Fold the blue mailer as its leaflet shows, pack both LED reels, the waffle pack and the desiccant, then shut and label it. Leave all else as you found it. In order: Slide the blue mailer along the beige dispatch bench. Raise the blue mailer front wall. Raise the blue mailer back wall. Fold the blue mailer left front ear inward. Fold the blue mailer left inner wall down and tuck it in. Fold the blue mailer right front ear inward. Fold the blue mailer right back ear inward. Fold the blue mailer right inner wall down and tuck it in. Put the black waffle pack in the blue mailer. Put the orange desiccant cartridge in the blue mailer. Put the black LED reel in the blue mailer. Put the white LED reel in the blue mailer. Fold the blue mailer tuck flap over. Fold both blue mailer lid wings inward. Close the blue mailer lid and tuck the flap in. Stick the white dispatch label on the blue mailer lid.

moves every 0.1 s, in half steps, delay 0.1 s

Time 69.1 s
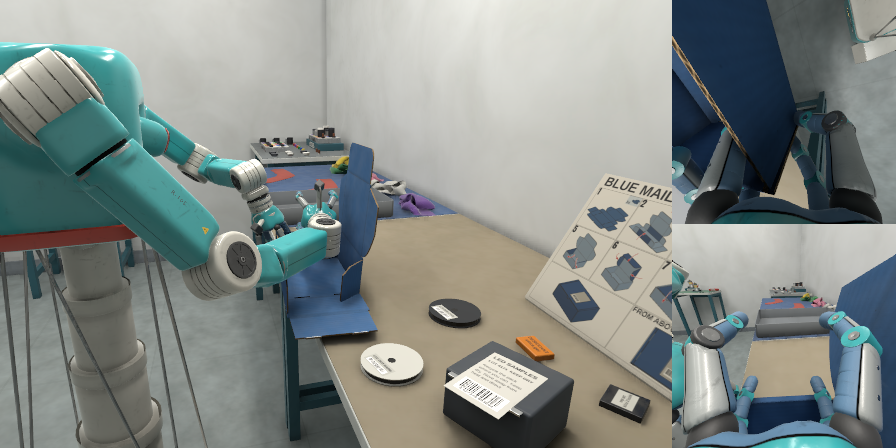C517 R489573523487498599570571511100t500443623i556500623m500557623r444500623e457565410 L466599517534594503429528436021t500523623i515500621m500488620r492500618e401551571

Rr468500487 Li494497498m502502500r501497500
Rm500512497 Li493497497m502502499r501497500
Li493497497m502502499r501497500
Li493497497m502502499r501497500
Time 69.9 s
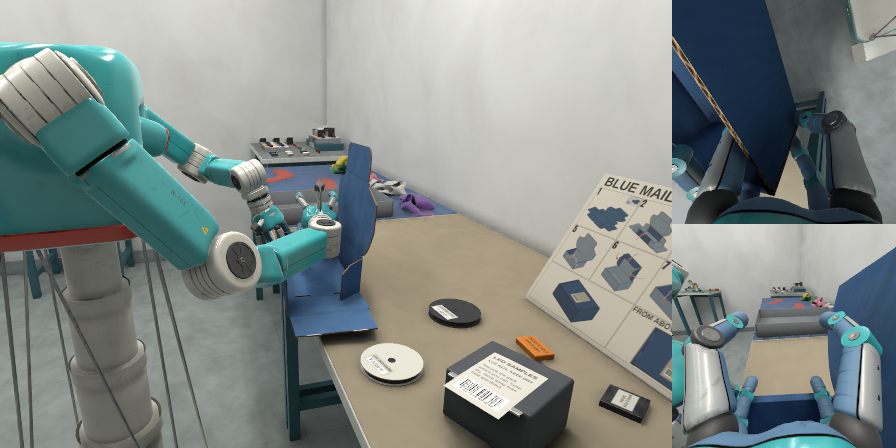C517 R489573523487498599570571511099t500443623i556500623m500556623r444500623e457565410 L466600517534594503429528436021t500523623i515500621m500488620r492500618e401551571

R497530493494500500500 Lt500486494i479496486m502518489r516497489
R497518493 Lt500481490i473496480m502524483r521497483
R497500493 Lt500482491i473496480m502523484r519497484
R493488477497498499500t500493500i507500500m500517496r466500485 Lt500484492i472496480m502522485r519497485
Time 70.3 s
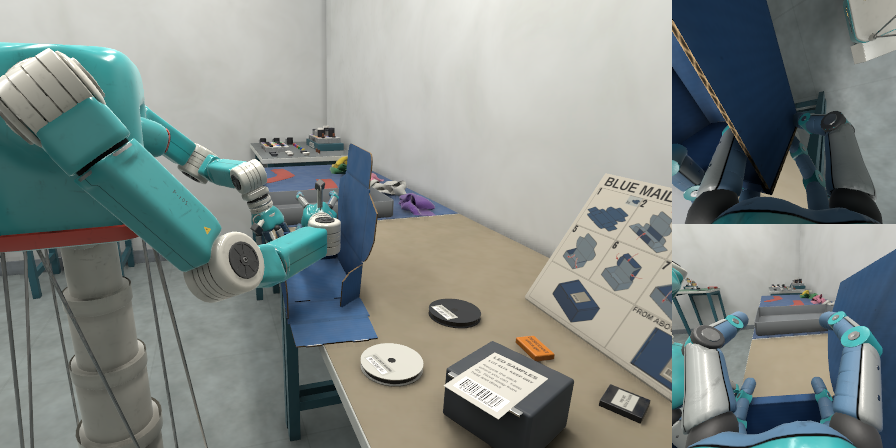C517 R489572523487501599569572508106t500443623i556500623m500563622r435500621e459565408 L466600517534594503428528436016t500521622i515500621m500490619r495500617e401551571

R482488432495496498500t500485500i516500500m500520496r463500482 Li474496482m502521485r518496485
R481490390492496497500t500487500m500508501r471500484 Li474496482m502521485r518496485
R492496370485496495500t500490499i510500499m500500502r480500488 L501496502502496499500t500486493i473495481r517496485
R499492371481494496500m500493504r497500499e526466369 L497496499500494500500i473495481m500519486r517496486
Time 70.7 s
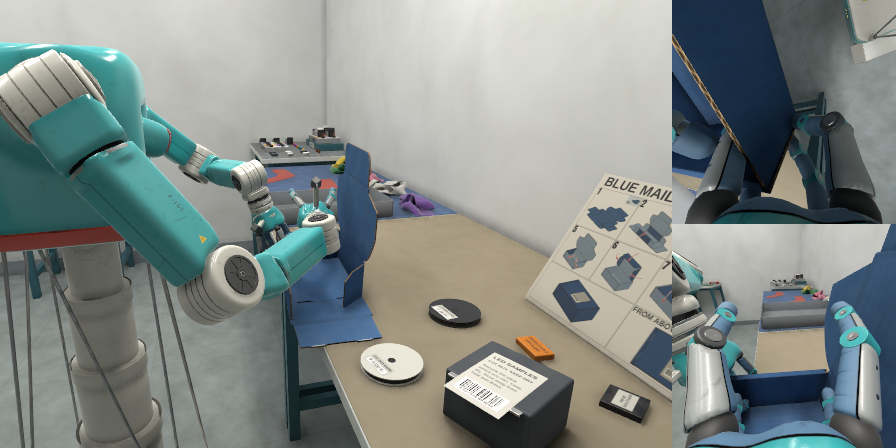C517 R487571504486508599570571504126t500429623i572500623m500578620r404500608e461565387 L466600517534594504429528436013t500519621i516500621m500492619r496500616e401551570

R511488373480496497500t500498500r517500512 L494498496500492500500t500489495i475495483m500518487r515496488
R516490376484496498500r521500513 L493496494500492500500t500487494i473495481m500520485r518496485
R520492376490494497500r519500510 L492496490499492498500t500489495i473495481m501518487r516496487
R524492379496494500500 L493496492499492498500t500494498i479495487m501513492r510495493
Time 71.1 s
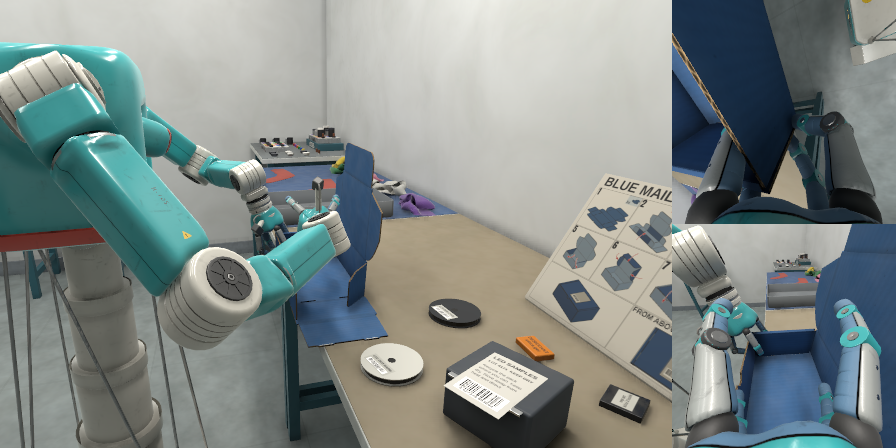C517 R490569481484519597572570498126t500427623i572500623m500573623r420500620e464558368 L465600516533594505431528433013t500519621i516500621m500492619r496500616e401552569

R526494378498492501500r505500502 L493498494500494500500i479494487m501513492r510495492
R524496379500492500500 L496498495500496500500t500496499i487498493m501508495r506498496
R522498380498496501500 Lt500499499i497499499m500502499r501499499
R511506391493502498500e470468434 Lt500501500i501500500m500499500r499500500
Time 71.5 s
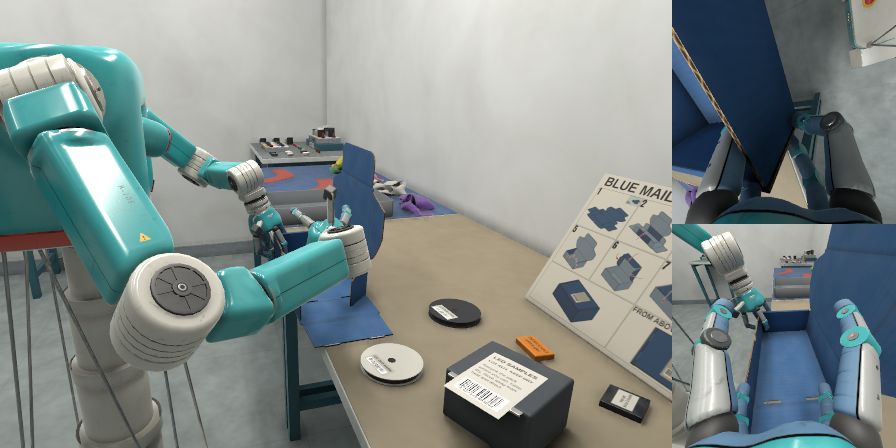C517 R496568451479521595572570500126t500427623i572500623m500573623r427500623e456552348 L464600515533594506434528430015t500520622i517500622m500491619r495500617e401553568

R487518417484512498500 Lt500502500i502500500m500498500r498500500
R467532442478520498500 Lt500503500i503500500m500497500r497500500
R459548456475524497500 Lt500507500i507500500m500490501r490500502
R465558466480520497500 Lt500516501i518500500m500475502r476500505
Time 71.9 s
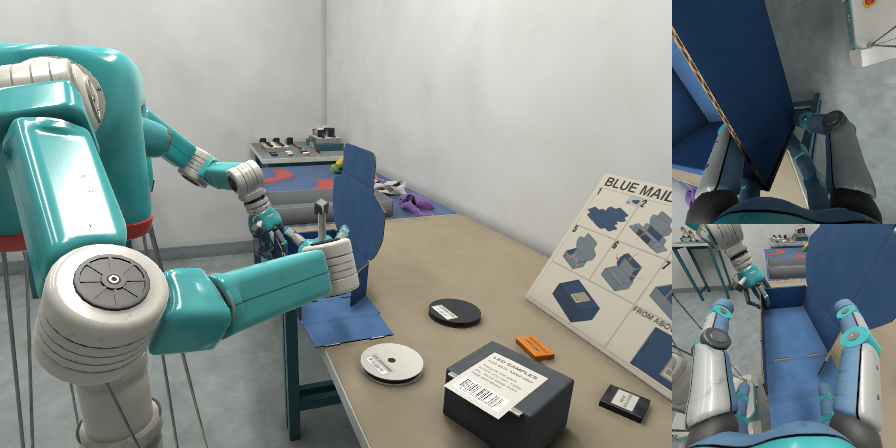C517 R491576437492535593572567481126t500427623i572500623m500573623r427500623e448544334 L464600515533594506434528430022t500524622i521500622m500488620r492500617e401554568

R480560482489512498500 L498498501t500513501i518500501m500476503r475500506
R493550494 Lt500508501i512500501r479500504
R497528499 Lm500492501
Lr493500501
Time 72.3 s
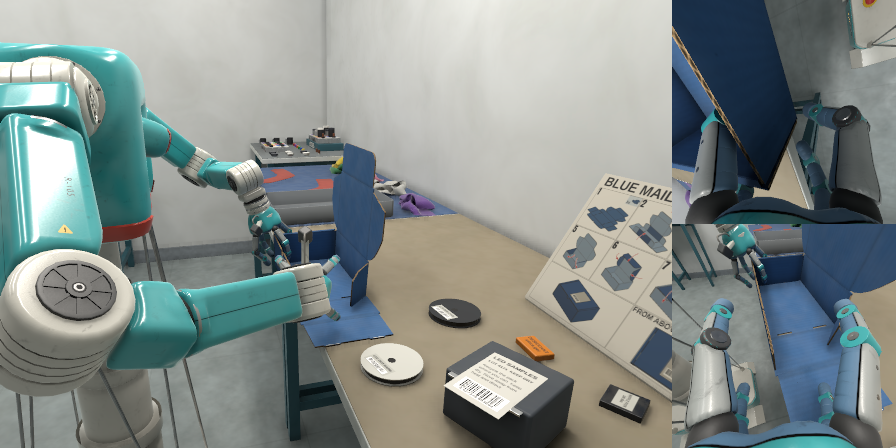C517 R489586434497540592571565474126t500427623i572500623m500573623r427500623e444546333 L464600515533594506434528430057t500536623i536500623m500466623r469500623e401554568

hold
L500486500t500506500i506500500m500493500r492500500
L500456500t500507500i507500500r492500500e514480508
R500498500 L500428500m500493500e521472511
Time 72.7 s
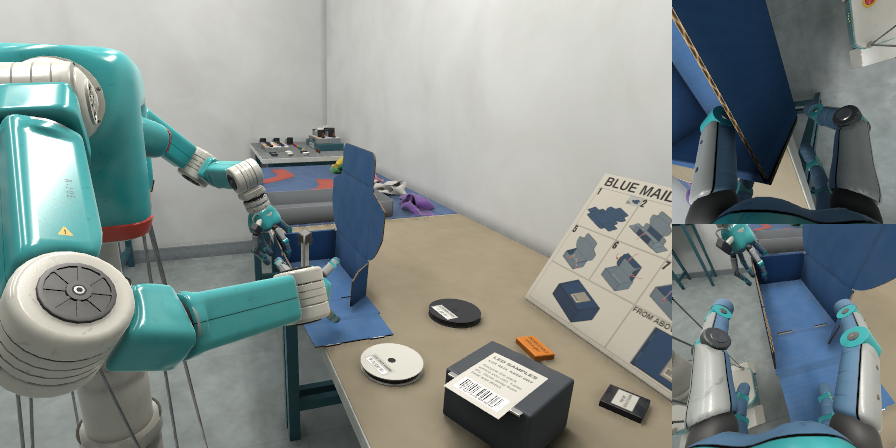C517 R489586434497540592571565474126t500427623i572500623m500573623r427500623e444546333 L464596515533594506434528430066t500540623i540500623m500461623r460500623e402552569

L500418500e525470510
L500422500
L500420500
L499432498
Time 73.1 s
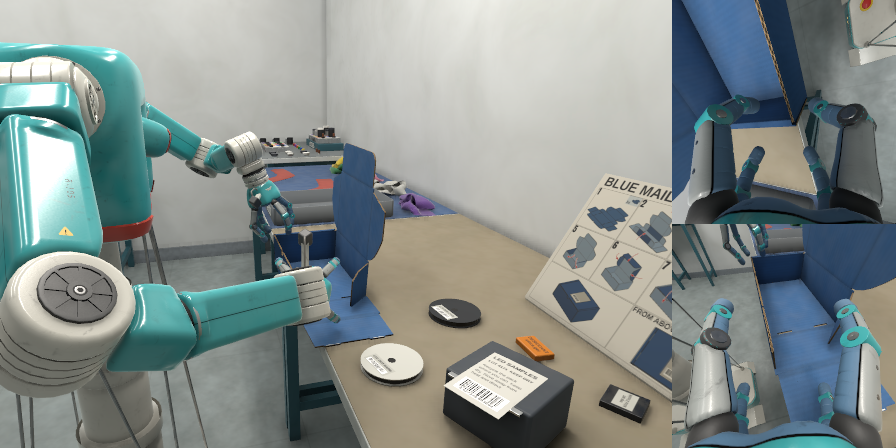C517 R489587434497540592571565474126t500427623i572500623m500573623r427500623e444546333 L464579515534594506434528430072t500543623i543500623m500457623r457500623e408546571

L499462498
L497488499
hold
hold
L500498500
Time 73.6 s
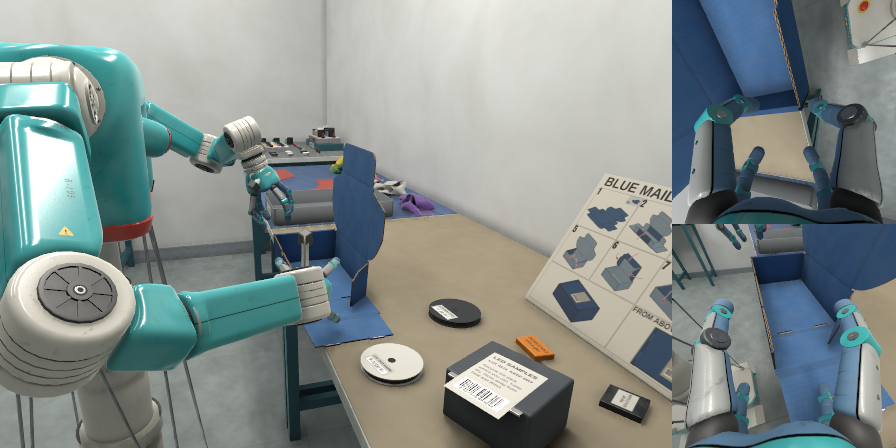C517 R489586434497540592571565474126t500427623i572500623m500573623r427500623e444546333 L464574515533594506434528430072t500543623i543500623m500457623r457500623e409544571

hold
hold
L499498498
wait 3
L516496492503526507500t500507500i507500500m500493500r493500500
L533496485507552512500
L542496481508562516500
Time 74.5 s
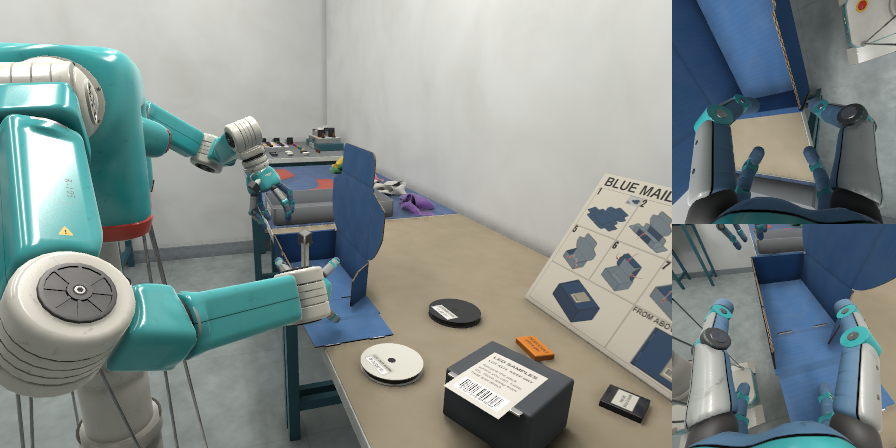C517 R489586434497540592571565474126t500427623i572500623m500573623r427500623e444546333 L465574514532595505429527435074t500544623i544500623m500456623r456500623e411543570

L540498482508562516500
L540498482508564516500
L540496480507564517500
L541496480507562517500
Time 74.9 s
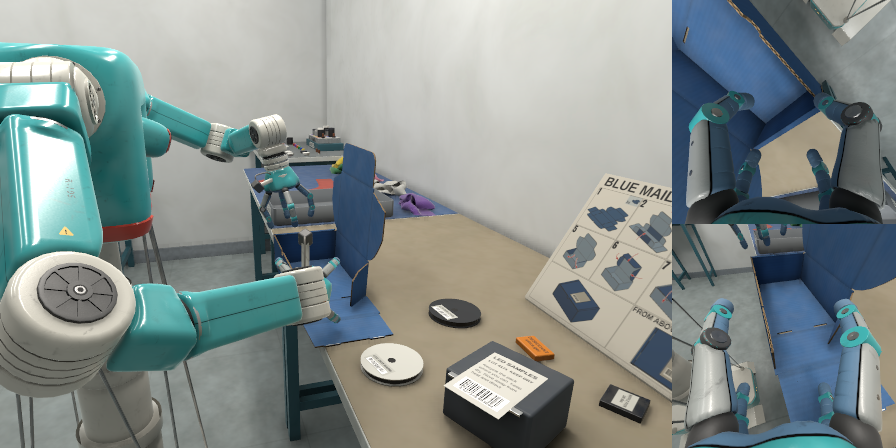C517 R489586434497540592571565474126t500427623i572500623m500573623r427500623e444546333 L475574510519598498403519482086t500550623i549500623m500451623r451500623e422533566

L540496480508562516500
L540496480508564516500
L538502481508562514500
L531528486506548510500
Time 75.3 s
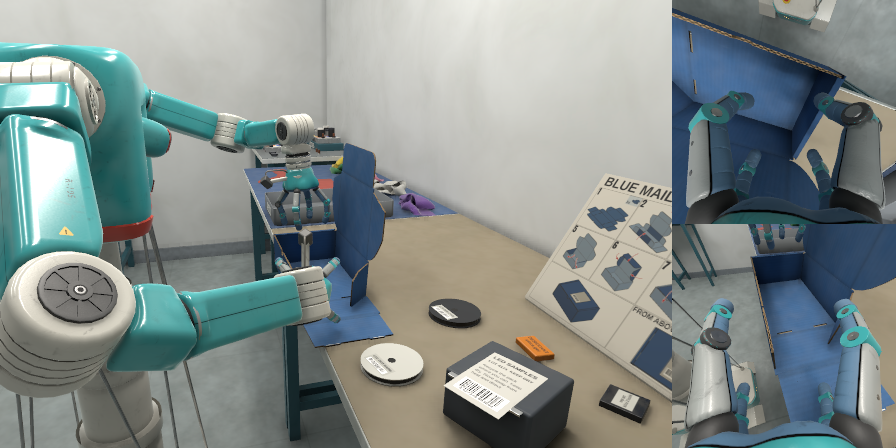C517 R489587434497540592571565474126t500427623i572500623m500573623r427500623e444546333 L484574505505600498404506529086t500550623i549500623m500450623r450500623e431526556

L520558490505534509500
L509586495
L501598497500506500500
L498586501
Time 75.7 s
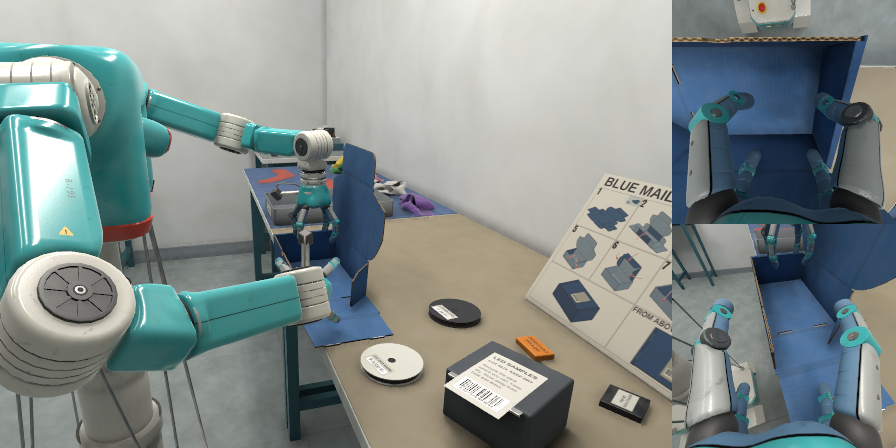C517 R489587434497540592571565474126t500427623i572500623m500573623r427500623e444546333 L488589503499600500412499548086t500550623i549500623m500450623r450500623e432532549

L498564501
L497548499e496516489
L498538501
L498520501
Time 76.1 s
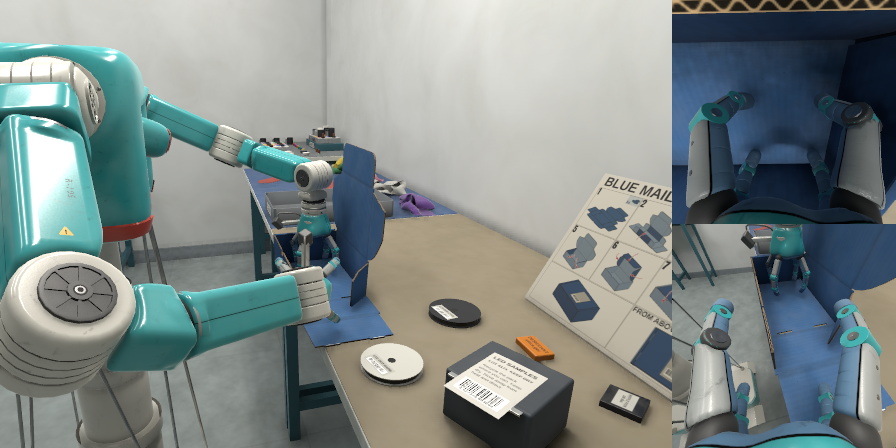C517 R489586434497540592571565474126t500427623i572500623m500573623r427500623e444546333 L488602503500600500413500548086t500550623i550500623m500451623r450500623e431536546

Lm500500501
hold
hold
Li500500501
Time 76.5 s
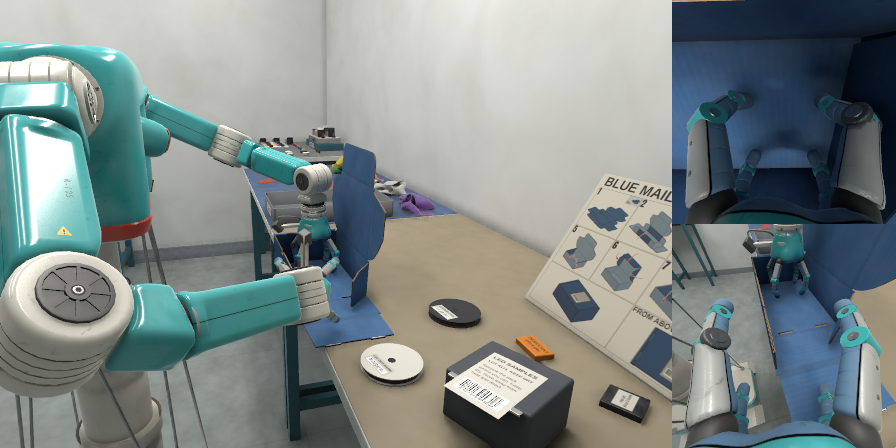C517 R488586434497540592571565474126t500427623i572500623m500573623r427500623e444546333 L488602503501600499413501549086t500550623i550500622m500451623r450500623e430536546

L498518501
Lm500499501r501500501
Li500500502
Lt500499500
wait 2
R502496516 L498520501r501500501
R502496533
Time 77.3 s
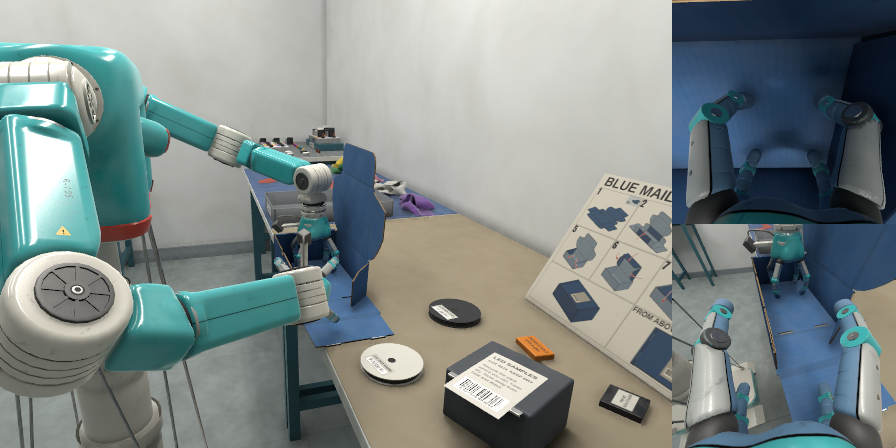C517 R488586434497540592571565474126t500427623i572500623m500573623r427500623e444546333 L488602503501600499413501549085t500549623i550500623m500451623r450500623e430536546

R503496542503500501500
R503496540504498500500 Li499500501
R503494540
R508494538502500499500 Lm500498500
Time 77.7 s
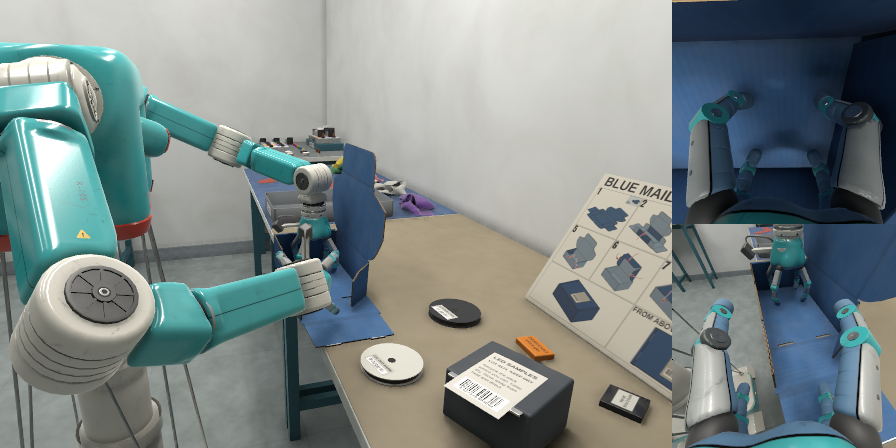C517 R488586443496538592572565476126t500427623i572500623m500573623r427500623e448549338 L488602503501600499413501549085t500549623i550500623m500451623r450500623e430536546

R532496528502498499500
R558500516500496500500 Lt500501500
R564500516500492500500
R550500523500488500500
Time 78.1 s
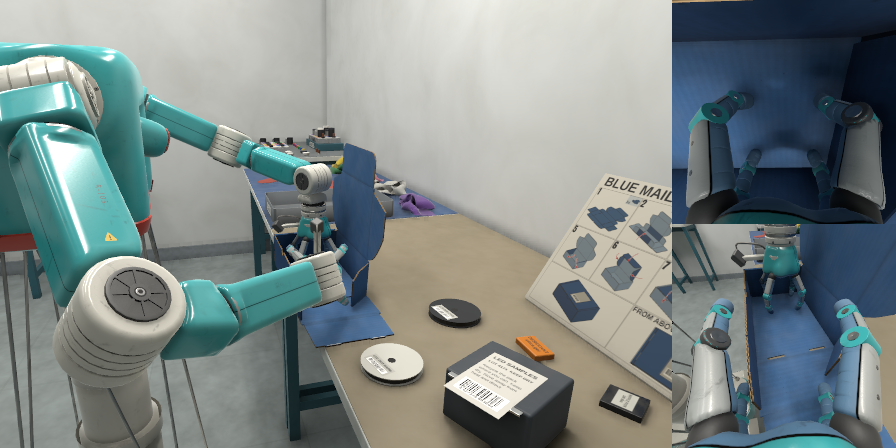C517 R495585448495538593572565477126t500427623i572500623m500573623r427500623e453551343 L488602503501600499413501549085t500549623i550500623m500451623r450500623e431536546

R527498547500480500500
R507500568500474500500r502500501
R495500575500476500500 Lm500497500
R490500568500482500500r503500502
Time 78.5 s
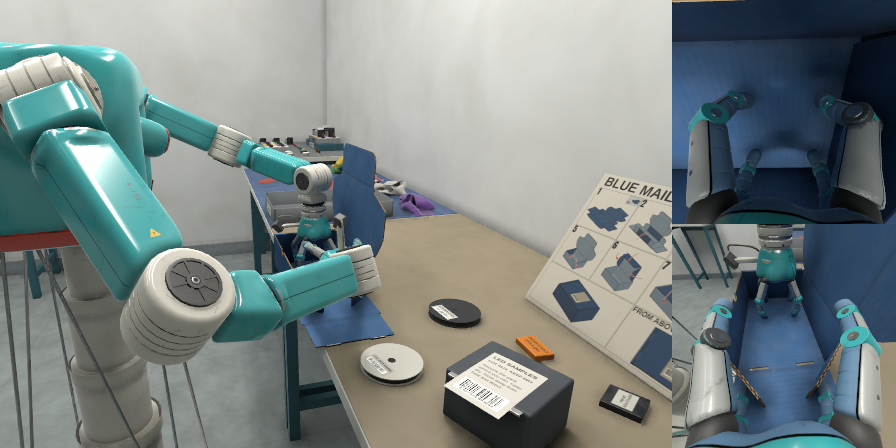C517 R500585457482537591575566488126t500427623i572500623m500573623r425500622e462553356 L488602503501600499413501549085t500550623i550500623m500451623r450500623e431536546

R487498565500490500500r504500503e528500549
R485498570m500498501r504500502 Lr501500502
R486498570r505500503
R488498563m500496502r506500502
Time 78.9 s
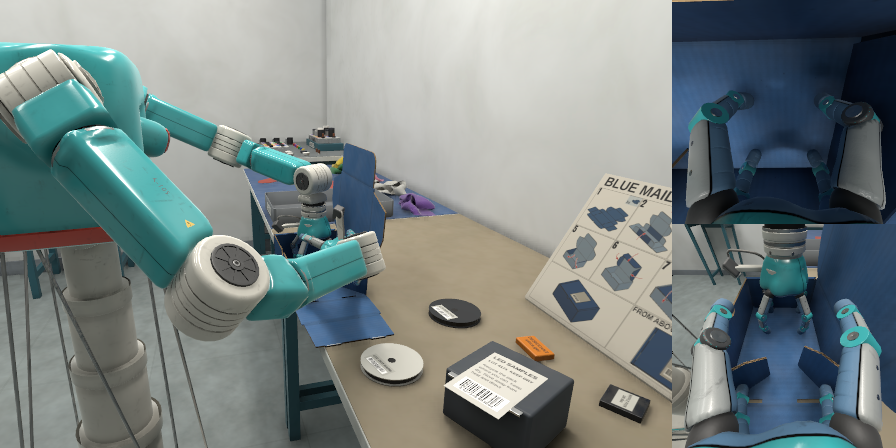C517 R497585473474538589576565494126t500427623i572500623m500574622r426500623e469554370 L488602503501600499413501549086t500550623i550500623m500450623r450500623e431536546

R480500531 Lm500499500
R471500498 Lm500501500
R490500459r500500499 Lm500502500r501500501
R519500433r498500499
